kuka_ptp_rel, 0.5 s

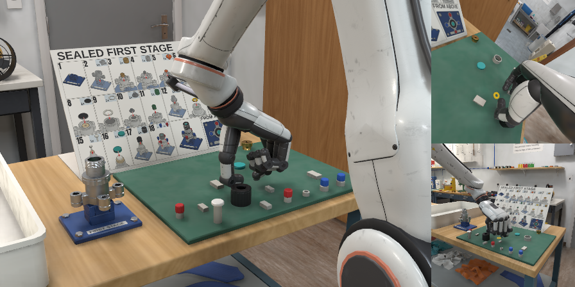R joints 13 16 112 -63 62 91, 554 -242 24, 1 1 -100, -2 -100 -1, 13, tips 24 41 154, 25 89 156, 9 62 105, -14 58 93, -30 56 84. Torso joints 448. Base. Camera -97 340 406, 75 -57 -32, -61 -79 0

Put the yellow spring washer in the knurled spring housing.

PTP_REL {A1 -0.06, A2 0.16, A3 -0.19, A4 0.01, A5 0.07, A6 -0.01}
GRIP(13.4)
SET_thumb({thumb_x -0.7, thumb_y -4.2, thumb_z 2.3})
SET_index({index_x -1.0, index_y 7.7, index_z 2.6})
SET_middle({middle_x 0.0, middle_y -0.1, middle_z 3.2})
SET_ring({ring_x 0.0, ring_y -0.8, ring_z 3.3})
SET_little({little_x 0.0, little_y -1.5, little_z 2.3})
